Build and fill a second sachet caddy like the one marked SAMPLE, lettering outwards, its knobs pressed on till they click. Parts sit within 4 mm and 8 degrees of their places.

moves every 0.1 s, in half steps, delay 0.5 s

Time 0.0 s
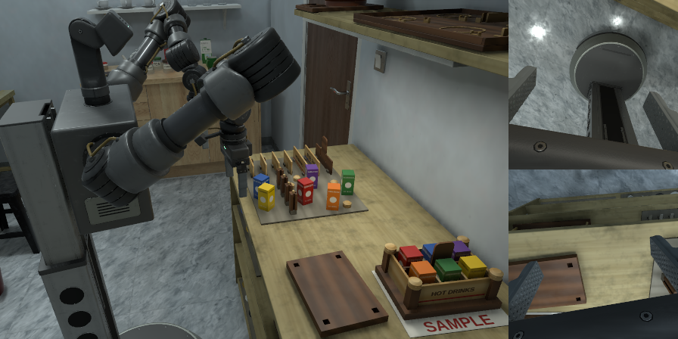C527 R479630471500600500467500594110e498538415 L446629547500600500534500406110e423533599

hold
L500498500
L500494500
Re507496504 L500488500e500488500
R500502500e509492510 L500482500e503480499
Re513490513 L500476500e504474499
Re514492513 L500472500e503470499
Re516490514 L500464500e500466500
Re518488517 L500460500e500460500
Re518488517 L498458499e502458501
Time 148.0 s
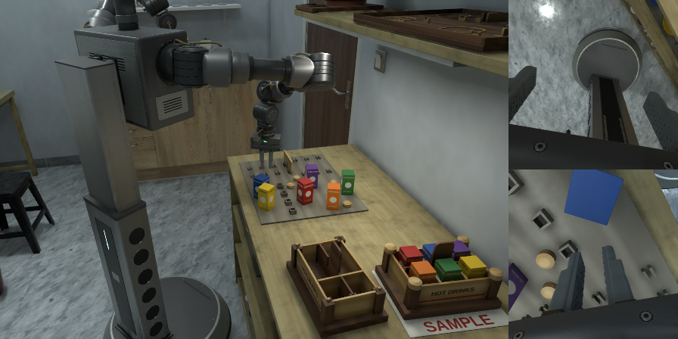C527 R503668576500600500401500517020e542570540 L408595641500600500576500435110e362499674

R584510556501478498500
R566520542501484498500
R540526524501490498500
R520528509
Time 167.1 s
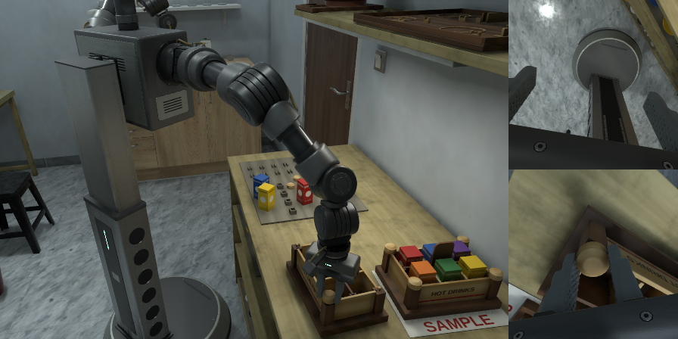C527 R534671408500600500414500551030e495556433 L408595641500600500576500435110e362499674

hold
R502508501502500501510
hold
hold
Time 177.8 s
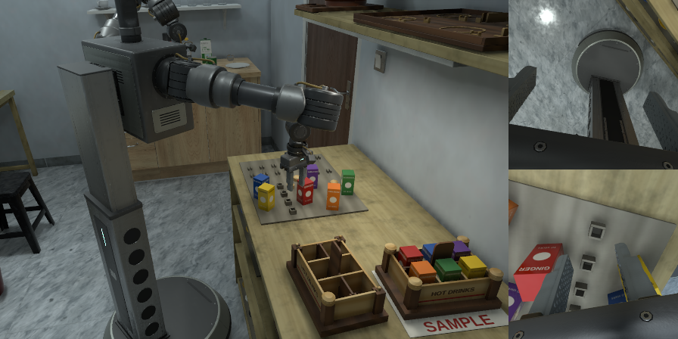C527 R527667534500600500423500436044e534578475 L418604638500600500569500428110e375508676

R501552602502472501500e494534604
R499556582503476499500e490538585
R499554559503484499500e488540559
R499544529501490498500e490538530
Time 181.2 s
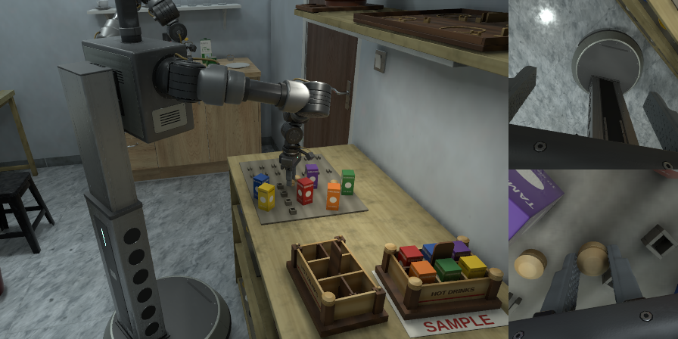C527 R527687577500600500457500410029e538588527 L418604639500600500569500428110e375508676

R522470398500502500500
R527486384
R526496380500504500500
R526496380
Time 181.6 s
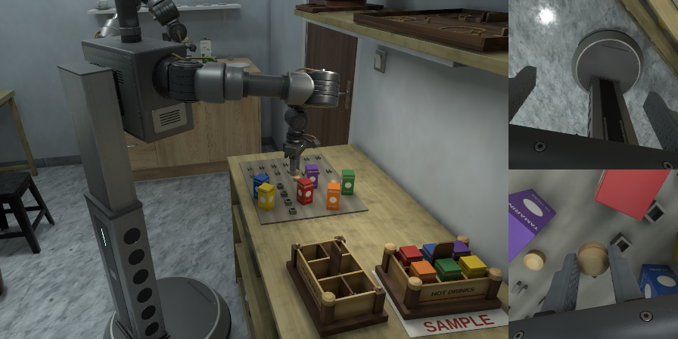C527 R530670565500600500456500410029e541577514 L418604638500600500569500428110e375508676

R526498380
R527496383
R526496380498502499500
R526496380
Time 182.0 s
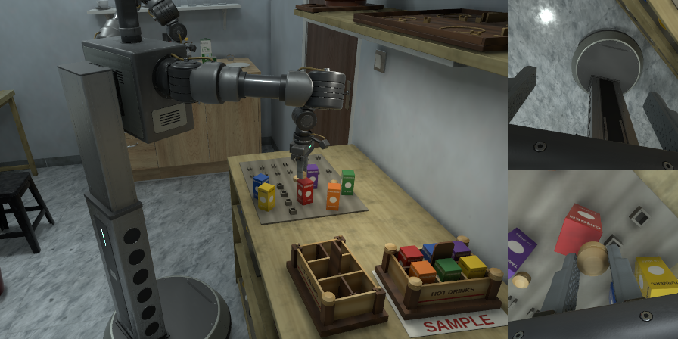C527 R535664545500600500456500410029e540572493 L418604639500600500569500428110e375508676

R527496378500502500500
R528496381500502500500
R528496381500504500500
R528496381
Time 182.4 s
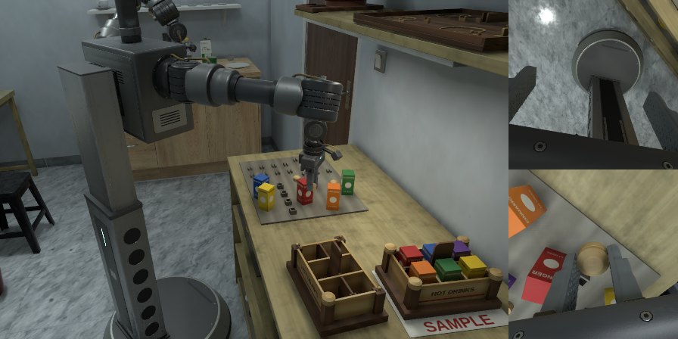C527 R541664522500600500455500411029e533571470 L418604638500600500569500428110e375508676

R526496380
R526496380498502499500
R525496382e456502462 Le502500501
R526496380
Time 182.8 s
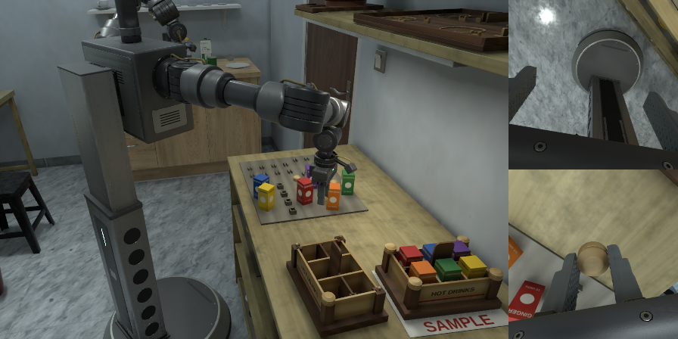C527 R546663499500600500453500412029e521570452 L418604638500600500569500428110e375508676

R528496381500502500500
R527496378
R528496381
R527496383499502497500
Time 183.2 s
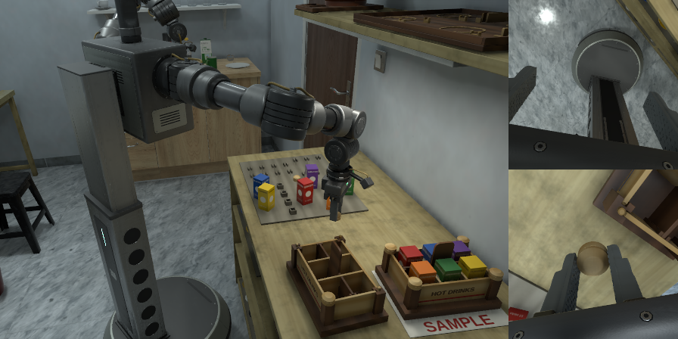C527 R551662476500600500452500412029e511569441 L418604638500600500569500428110e375508676

R527496383499504497500
R525496384
R526496386
R523504402498502499500
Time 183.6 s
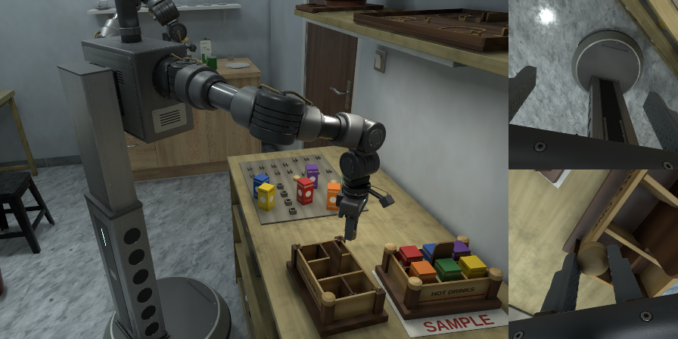C527 R557662452499600500451500413029e505569435 L418604638500600500569500428110e375508676

R519516426
R512524458
R507526479
R502520494
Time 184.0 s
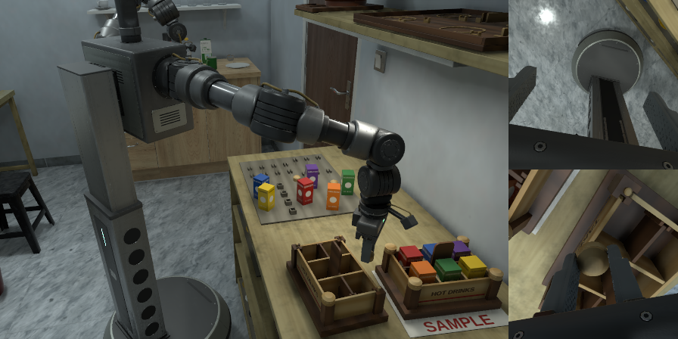C527 R562661429500600501450501414029e505569436 L418604638500600500569500428110e375508676

R498510499
hold
hold
hold
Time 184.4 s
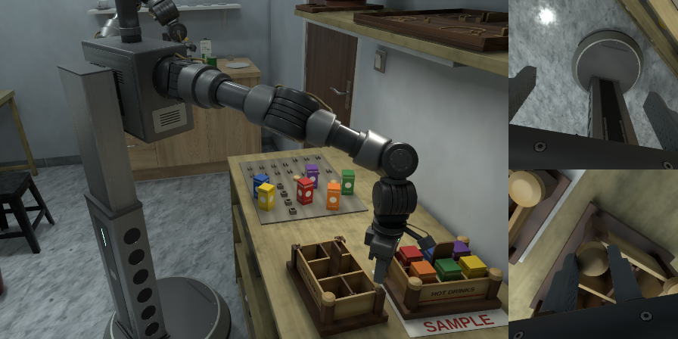C527 R566664416500600500449500414029e513571443 L418604638500600500569500428110e375508676

R502510501
R500520500
R500524500
R497520501
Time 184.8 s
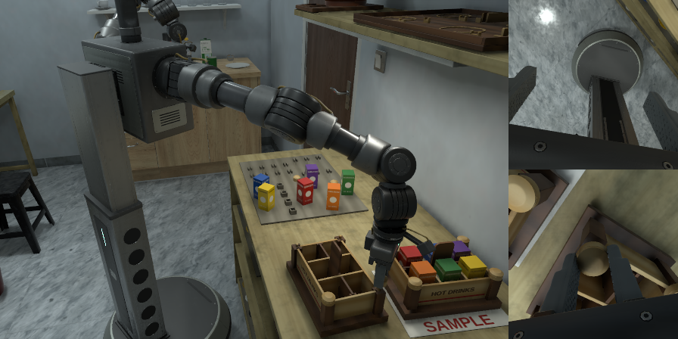C527 R566666416500600500449500414029e514572444 L418604638500600500569500428110e375508676

R500518500
R500516500
R500510500
hold
hold
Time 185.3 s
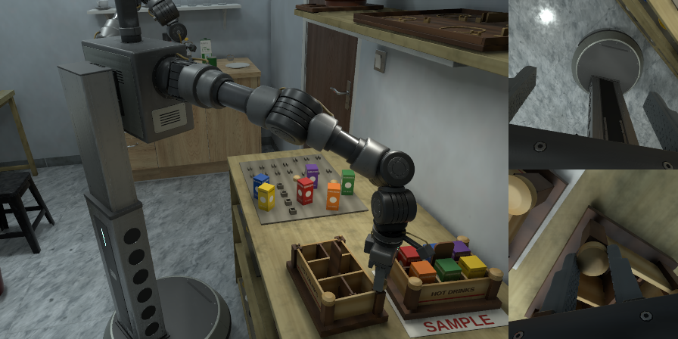C527 R566669416500600500449500414029e515572445 L418604638500600500569500428110e375508676

hold
R500504500501500503510
hold
hold
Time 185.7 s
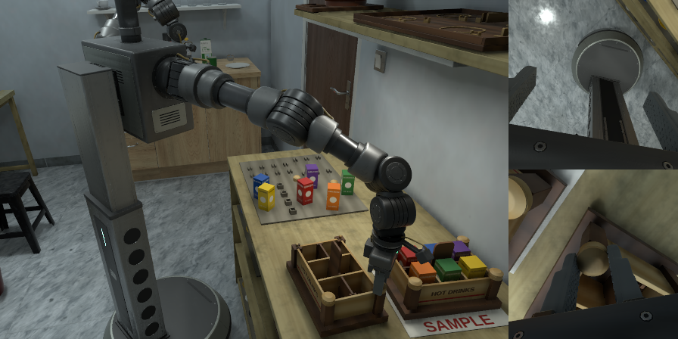C527 R566671416500600500449500414029e515573445 L418604638500600500569500428110e375508676

hold
R499496502
R499488502
R500480500
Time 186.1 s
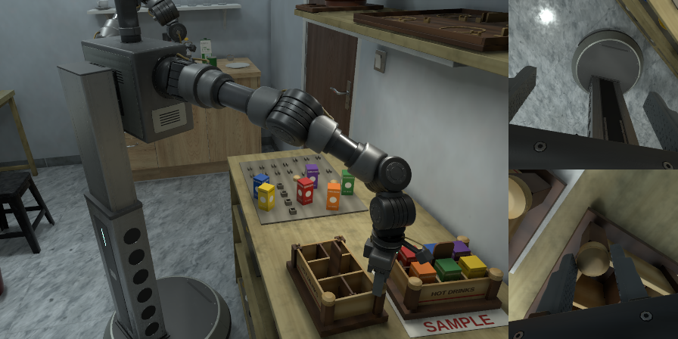C527 R566672416500600500449500414039e515573445 L418604638500600500569500428110e375508676

R501474498
R500472500
R497480501
hold
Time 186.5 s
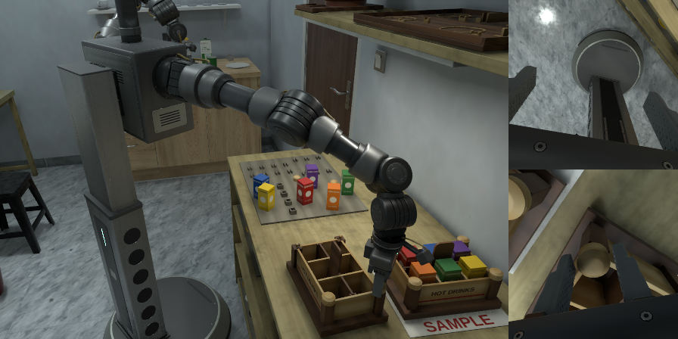C527 R566672416499600500449500414039e516574446 L418604638500600500569500428110e375508676

R500498500
R500500500500500500461
hold
hold
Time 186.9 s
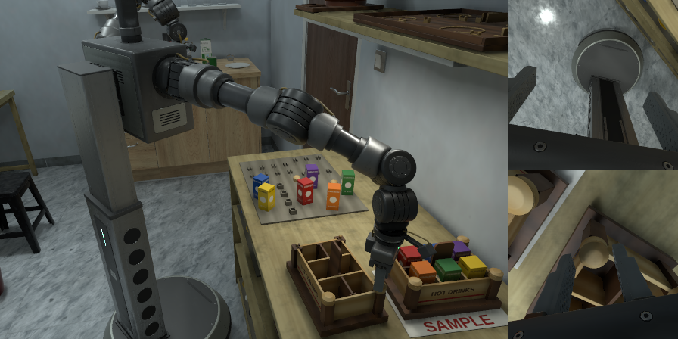C527 R566667416500600500449500414039e515572445 L418604638500600500569500428110e375508676

hold
hold
hold
hold
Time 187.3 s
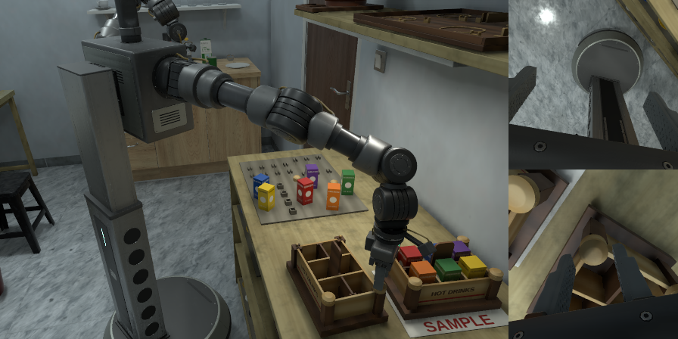C527 R566666416499600500449500414032e515572445 L418604638500600500569500428110e375508676

R500504500
R500510500
R500514500
R499516502
R500520500
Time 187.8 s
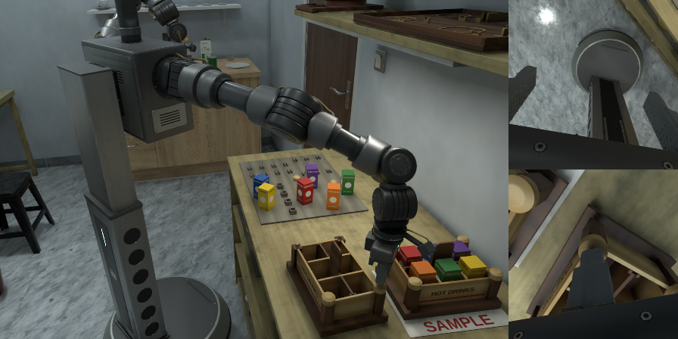C527 R566666416500600500449500414000e515572444 L418604638500600500569500428110e375508676

R500524500
R500528500
R500532500
hold
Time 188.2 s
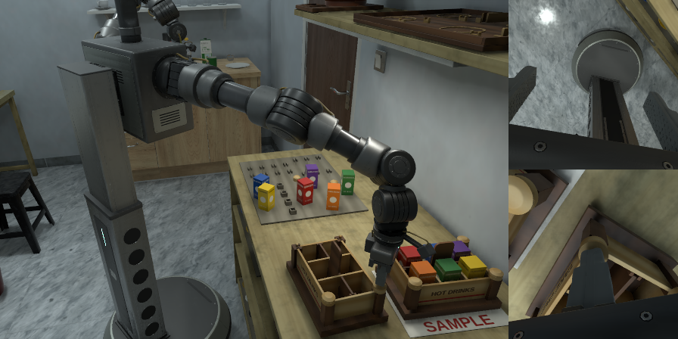C527 R566668416500600500449500414000e515572445 L418604639500600500569500428110e375508676

R502534501
hold
hold
R502518501
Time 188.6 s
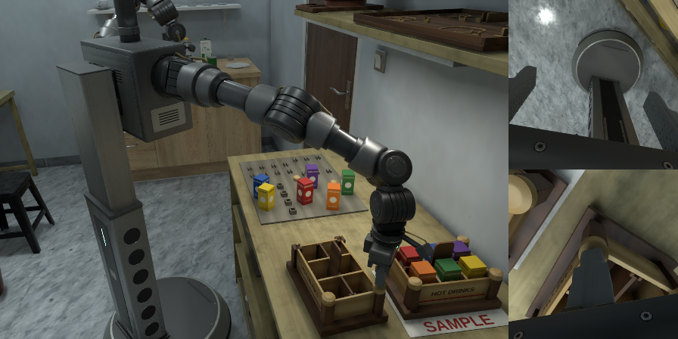C527 R565668416501600499448500414000e515573445 L417604639500600500569500428110e375508676

R502502501
R504472499
R502442501
R497428514
R494438530500500500540
R498464554500498500540
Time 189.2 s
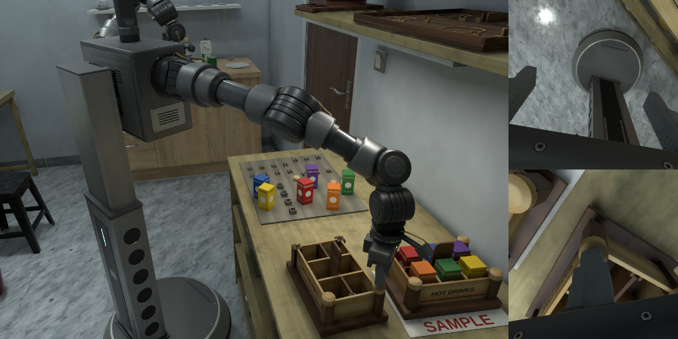C527 R565668416501600499448500414000e515573445 L416604639500600500569500428110e375508676

R503490577500498500540
R508506600500498500540
R506508614
R504506624502498501500
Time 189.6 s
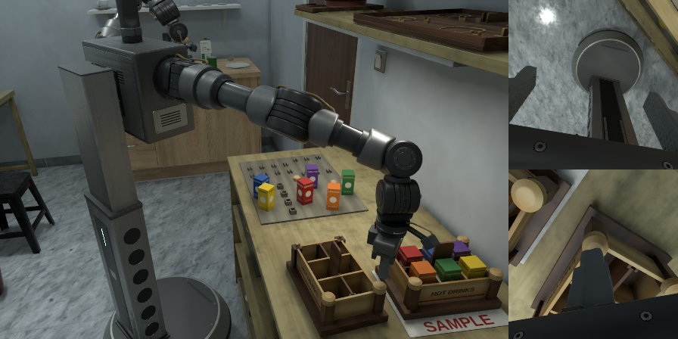C527 R566660416500600500449500414000e513570443 L418604638499600500569500428110e375508676

R504506626
R506508625502498501500
R507510623500498500500
R507512623
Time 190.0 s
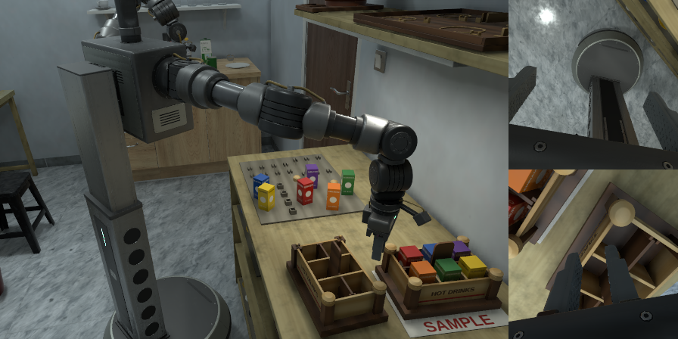C527 R566656430500600499449500414032e509568439 L418604638500600500569500428110e375508676

R505510622502498501500
R505508622502496501500
R505508622e548502557 Le500498500
R505508622
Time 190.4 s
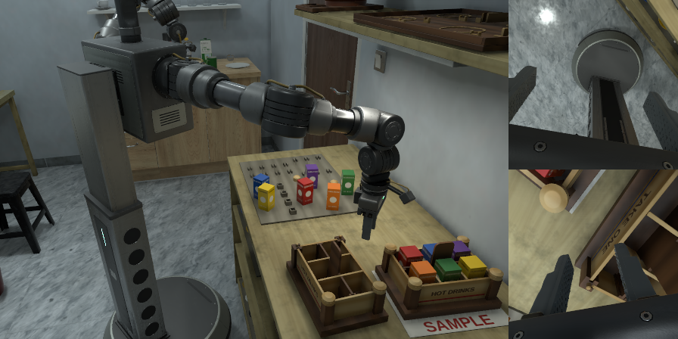C527 R567657454500600500450500413043e512568441 L417604639500600500569500428110e375508676

R507508623500498500500
R505510622
R506510625
R506508625500498500500
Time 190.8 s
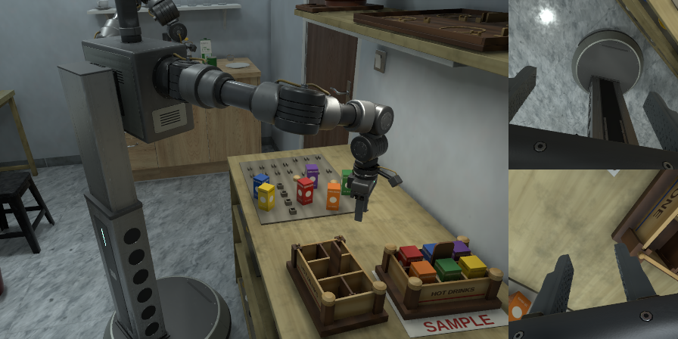C527 R568659478500600500452500412043e519570449 L418604638500600500569500428110e375508676

R504508624
R505508622502496501500
R505510622
R507508623e530506605
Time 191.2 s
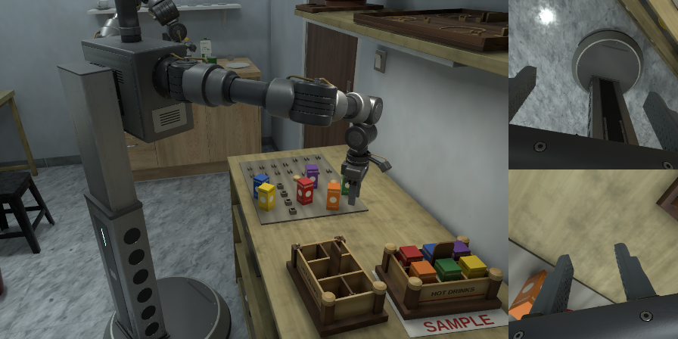C527 R569661501500600500453500412043e529570463 L418604638500600500569500428110e375507676

R507508623500498500500e523504611
R506508625e517496618
R503510621e510494620
R506512618501498498500e502502617
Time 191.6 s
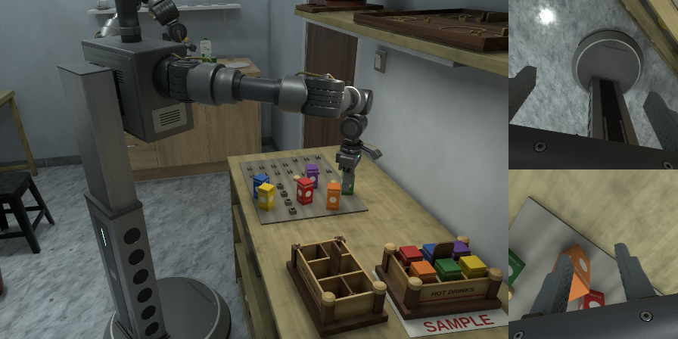C527 R570663525500600500454499411043e537572480 L418604638500600500569500428110e375507676

R506518612
R504540601
R503564585500498500500
R503578565
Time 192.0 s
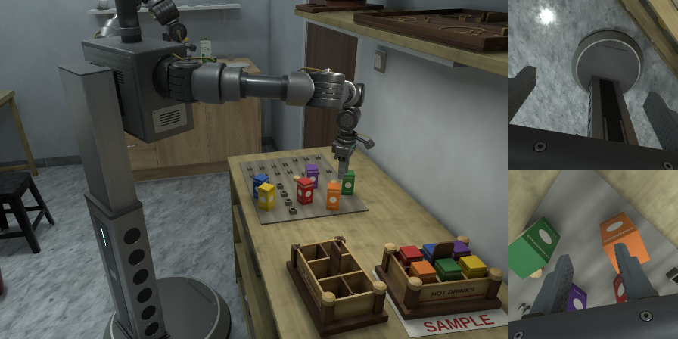C527 R571665549499600500455500411043e541573502 L418604638500600500569500428110e375507676

R503576547
R502558526
R501538509
R501518498
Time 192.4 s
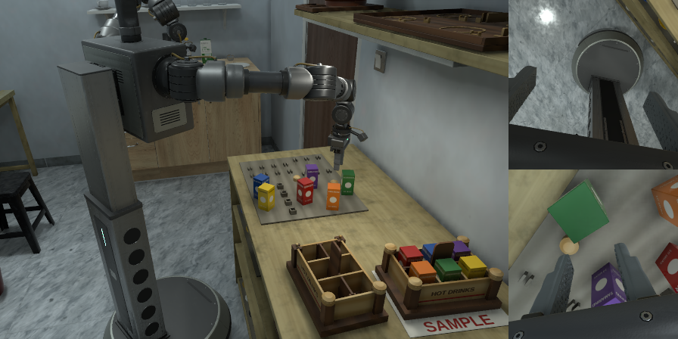C527 R572669571499600500456500410043e540575525 L418604638500600500569500428110e375507676

R501506498501500498500
hold
hold
R498510499
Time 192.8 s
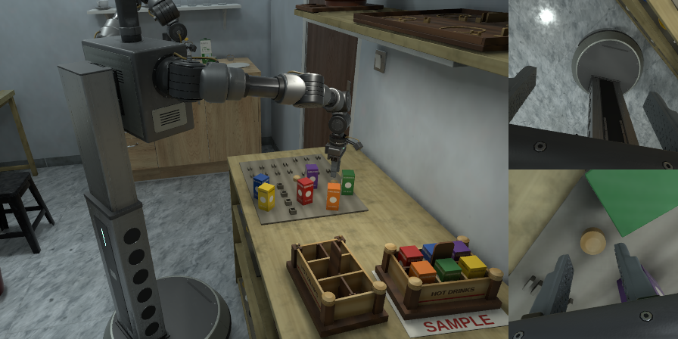C527 R572683582499600500457499410043e535586541 L418604639500600500569500428110e375507676

R498522499
R497534497
R501536498
R500530500
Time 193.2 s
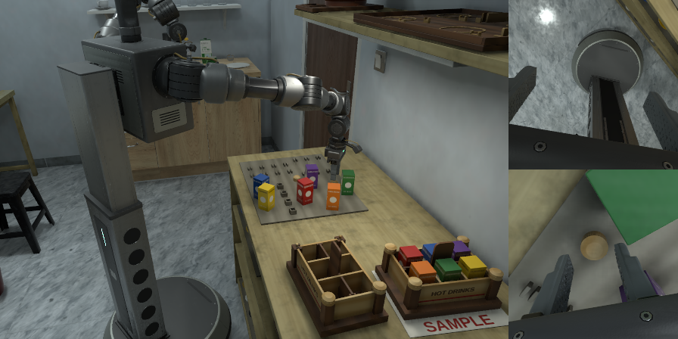C527 R572685581500600500457500410043e534587542 L418604638500600500569500428110e375507676

R499520502
hold
R500502500
hold
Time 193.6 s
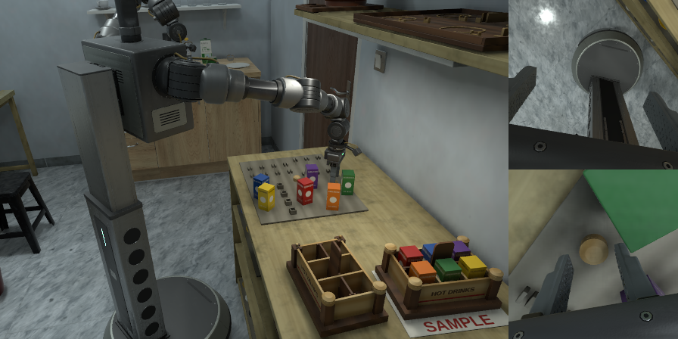C527 R572689581500600500457500410043e533590543 L418604638500600500569500428110e375507676

R500500500500500500460
R500500500500500500460
R500500500500500500460
R500500500500500500461
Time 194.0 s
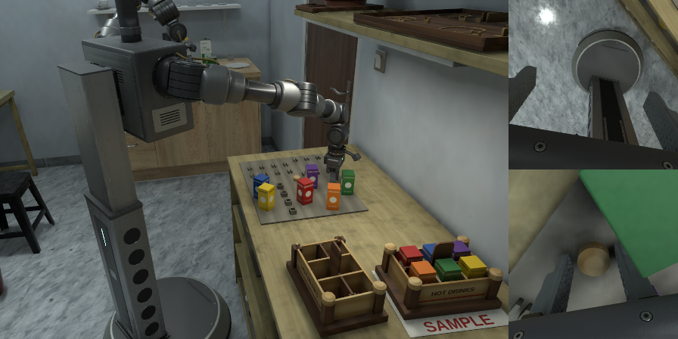C527 R572693581500600500457500410043e531593546 L418604639500600500569500428110e375507676

hold
hold
R498492499
R498480499
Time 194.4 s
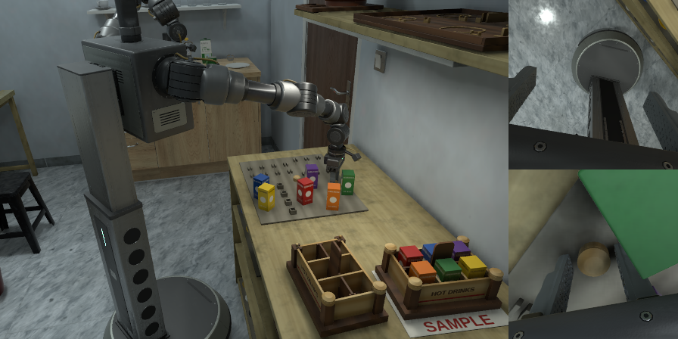C527 R572693581500600500457500410039e531594546 L418604638500600500569500428110e375507676

R499460497
R498438493
R496418486
R492402480
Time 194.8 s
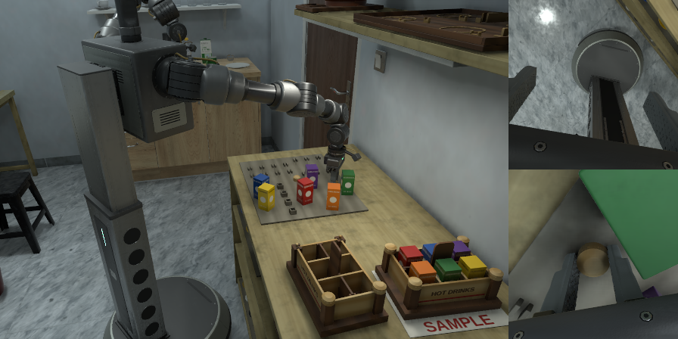C527 R572693581500600500457500410030e531594546 L418604638500600500569500428110e375507676

R488400475
R487410470e519438439
R482438460e513452437
R476468447499502502500e514466435
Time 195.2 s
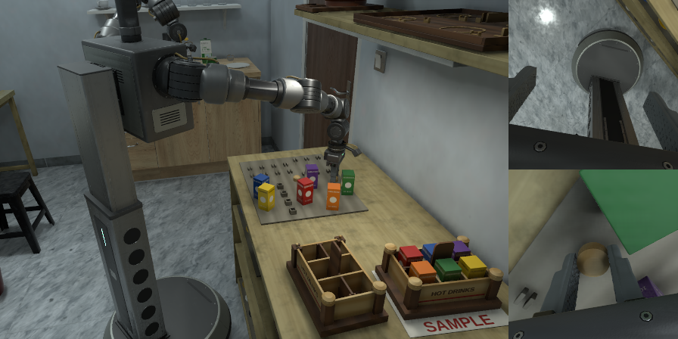C527 R571686581500600500457500410030e534588541 L418604639500600500569500428110e375507676

R470492428e511476419
R464506414
R461512409500502500500
R465512418
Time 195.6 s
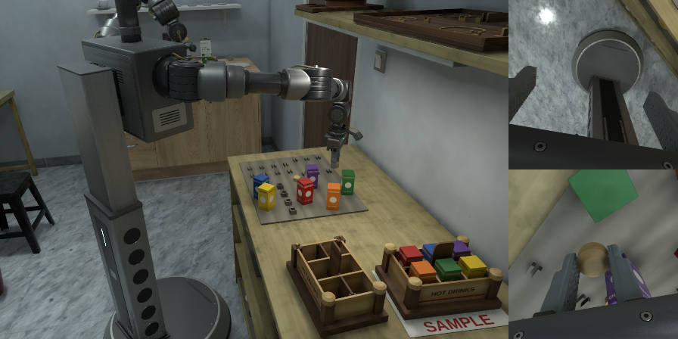C527 R570668576501600500457501410030e540576529 L418604638500600500569500428110e375507676

R473508438499502502500
R481504462
R489502482
hold
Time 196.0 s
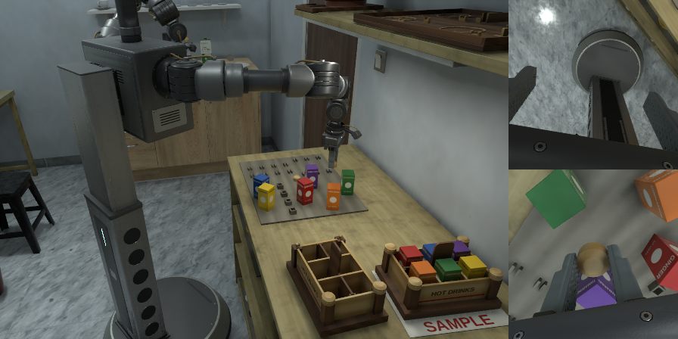C527 R565665564500600500456500410030e542571513 L418604639500600500569500428110e375508676

hold
R501500498
hold
hold
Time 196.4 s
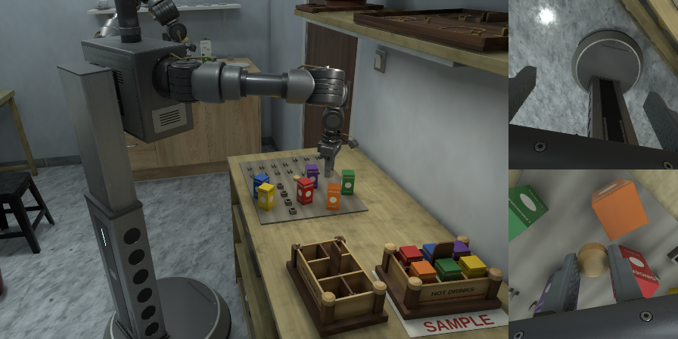C527 R559666551500600500455500411030e541572499 L418604638500600500569500428110e375507676

R499502502 L500494500
Re501490504 L500484500e500486500
Re500484506 L500474500e501474503
Re500480506 L500468500e503466503
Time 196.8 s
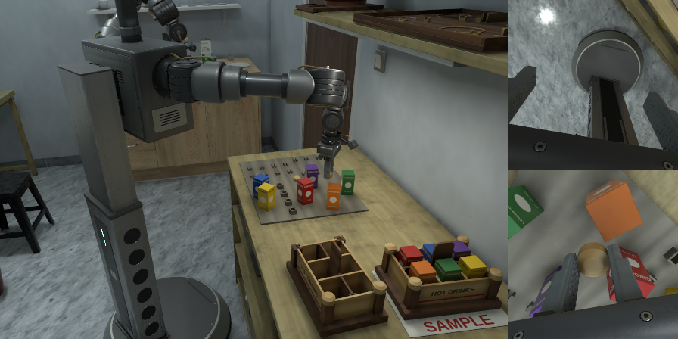C527 R559666550500600500455500411030e541572498 L418604638500600500569500428110e375507676

Re500482506 L498468499e502466501
R501500498e500484506 L498470499e500470500
R500498500e499488504 L500476500e500478500
Le500488500
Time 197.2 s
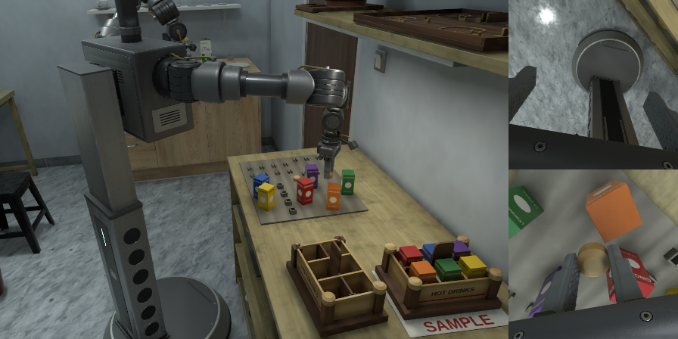C527 R559667550499600500455500411030e541571499 L418603638500600500569500428110e375507676

hold
hold
hold
R494498487
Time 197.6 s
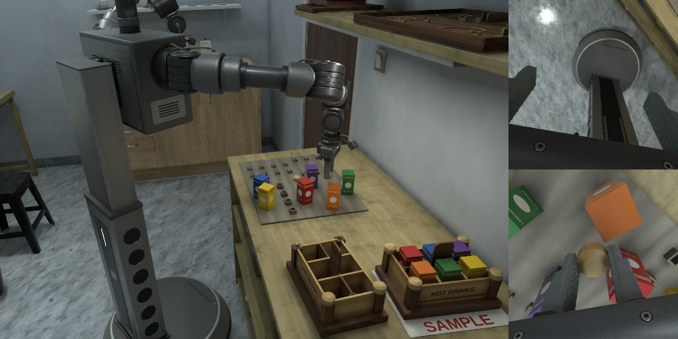C527 R559667550499600500455500411030e541568500 L418597638500600500569500428110e375500676

R487496470
R477496444501502498500
R468494421
R458494401500502500500
R454492393499502502500
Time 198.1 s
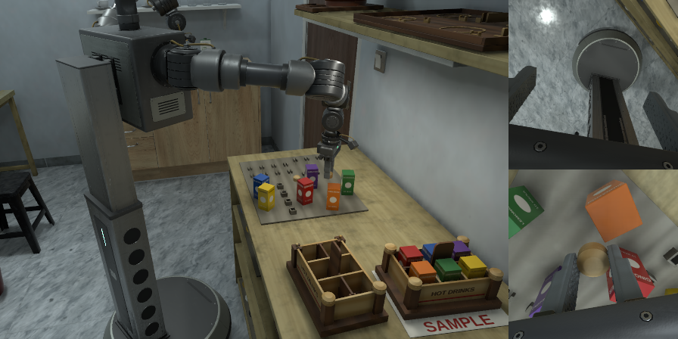C527 R559667550500600500455500411030e541567501 L418595638500600500569500428110e375499676

R451492388
R451492390499502502500
R451492388500504500500
R451492388
